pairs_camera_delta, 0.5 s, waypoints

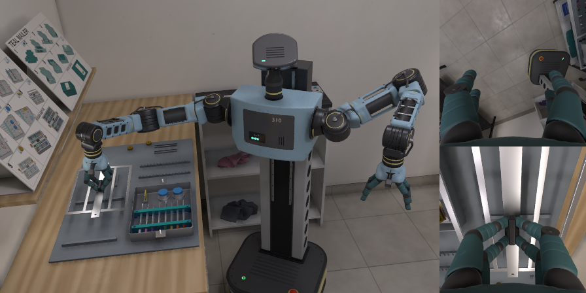R -436 137 1551, 0 83 56, -99 6 -9, 5, tips 19 -12 129, 19 9 130, -19 10 130, -19 -12 130. L 527 163 1353, 7 85 52, -91 -17 39, 112, tips 19 66 131, 19 -66 131, -19 -66 131, -19 66 131. Base. Camera 980, -6 -86 -51

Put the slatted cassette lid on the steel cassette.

R: position x=+157 y=-11 z=-43 rotation rx=-1.6 ry=+2.1 rz=-2.5 grip=-5 thumb thumb_x=+0 thumb_y=+26 thumb_z=-16 index index_x=+0 index_y=-38 index_z=-30 middle middle_x=+0 middle_y=-38 middle_z=-30 ring ring_x=+0 ring_y=+40 ring_z=-30 | L: position x=+0 y=+0 z=+0 rotation rx=-0.1 ry=+0.0 rz=+0.0 | base forward=+0 left=+0 turn_left=+0.0
